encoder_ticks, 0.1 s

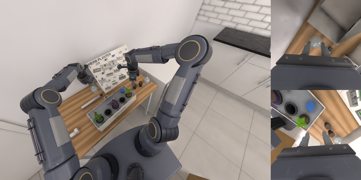R joints 19 22 24 101 -32 64 -43, 449 -256 179, 0 0 -100, 88 -48 0, 46. L joints -11 68 6 46 -22 63 -22, 678 39 91, 15 -14 -98, -68 -73 0, 36. Torso joints 505. Base. Camera 37 -38 710, 51 -30 -81, -50 -86 0
2262,2295,2317,3192,1686,2779,1560,46,1919,2817,2122,2568,1797,2761,1802,36,505,0,0,2048

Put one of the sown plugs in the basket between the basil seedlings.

2332,2341,2315,3141,1660,2763,1493,58,1921,2817,2122,2576,1797,2752,1804,36,506,0,0,2048
